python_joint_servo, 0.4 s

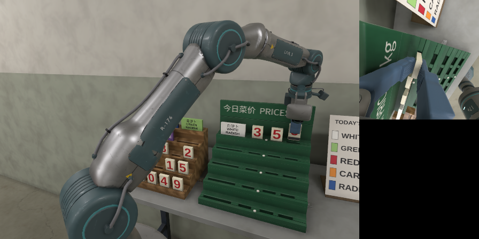R joints 31 42 65 5 66 -123, 643 -351 245, 15 0 -99, -99 1 -15, 11. Torso joints 138. Base. Camera -222 -318 593, 84 42 -35, 42 -90 -6
arm.servo_j([0.549, 0.726, 1.131, 0.090, 1.153, -2.141])
arm.gripper.move(0.011)
torso.move(0.138)
base.move(0.000, 0.000, 0.000)

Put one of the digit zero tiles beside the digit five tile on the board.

arm.servo_j([0.544, 0.725, 1.146, 0.081, 1.136, -2.126])
arm.gripper.move(0.000)
